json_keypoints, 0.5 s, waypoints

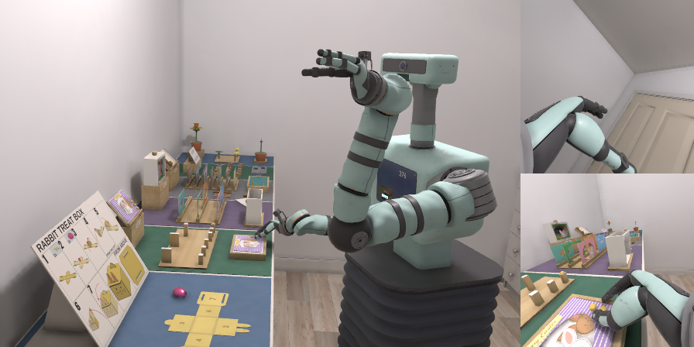R 314 -490 31, 77 -27 -58, -34 -94 -1, 8, tips 14 25 104, 13 54 105, 6 37 57. L 490 316 676, 98 -17 9, -13 -94 -33, 81, tips 13 10 103, 18 -89 104, 3 -89 105. Base. Camera 838 1103 709, -30 -92 -26, -95 30 4
{"right": {"points": [221.2, -457.3, 100.3, 318.5, -476.5, 31.4, 309.0, -503.3, 31.2], "thumb": [14.1, 24.6, 104.1], "index": [13.0, 54.1, 105.0], "middle": [5.5, 37.2, 56.5]}, "left": {"points": [372.1, 337.2, 664.9, 483.0, 269.3, 659.8, 496.5, 363.5, 692.6], "thumb": [12.7, 10.3, 103.3], "index": [17.8, -89.0, 104.3], "middle": [3.4, -89.5, 105.3]}, "base": [0.0, 0.0, 0.000]}

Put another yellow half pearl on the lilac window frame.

{"right": {"points": [218.7, -456.8, 108.8, 315.2, -478.3, 39.8, 307.3, -500.5, 39.7], "thumb": [12.1, 27.5, 104.1], "index": [13.0, 49.4, 105.0], "middle": [5.5, 36.2, 62.5]}, "left": {"points": [372.3, 337.3, 664.8, 483.2, 269.4, 659.7, 496.7, 363.6, 692.5]}}
